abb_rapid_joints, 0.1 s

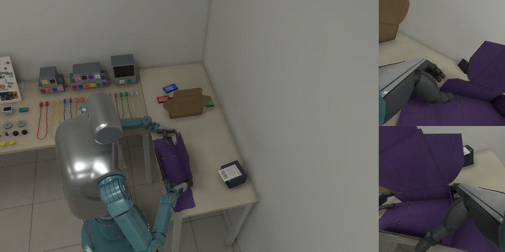R joints 23 50 -57 118 17 -28 108, 406 -79 843, 2 86 -51, 96 -16 -24, 96, tips 24 -33 110, 22 126 110, 5 127 111. L joints 8 26 -10 85 105 -40 -6, 487 167 836, 8 -95 -29, -100 -9 0, 44, tips 15 -18 124, 21 -76 125, 4 -76 125. Torso joints 316. Base. Camera 60 -867 2387, 28 56 -78, 92 -38 6
T_ROB_R: MoveAbsJ [22.5,50.0,-57.1,117.6,17.4,-28.3,108.2], vmax, fine, tool0;
T_ROB_R: g_MoveTo 96.0;
T_ROB_R: Set_thumb [24.4,-32.9,110.2];
T_ROB_R: Set_index [22.3,126.2,109.6];
T_ROB_R: Set_middle [5.3,127.2,110.6];
T_ROB_L: MoveAbsJ [7.7,25.9,-10.0,85.1,104.5,-39.6,-6.4], vmax, fine, tool0;
T_ROB_L: g_MoveTo 43.6;
T_ROB_L: Set_thumb [15.3,-17.6,124.0];
T_ROB_L: Set_index [21.3,-76.4,125.3];
T_ROB_L: Set_middle [4.4,-76.0,124.8];
Set_torso [315.5];
Set_base [0.0,0.0,0.0];

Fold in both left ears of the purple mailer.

T_ROB_R: MoveAbsJ [21.1,49.4,-56.7,116.7,15.5,-27.6,108.2], vmax, fine, tool0;
T_ROB_R: Set_thumb [15.4,-27.3,113.3];
T_ROB_R: Set_index [21.2,123.0,112.3];
T_ROB_R: Set_middle [4.6,125.1,111.7];
T_ROB_L: MoveAbsJ [3.5,25.3,-11.6,91.3,100.8,-34.5,-3.1], vmax, fine, tool0;
T_ROB_L: g_MoveTo 44.2;
T_ROB_L: Set_thumb [15.3,-17.7,124.0];
Set_base [0.0,-0.1,0.0];
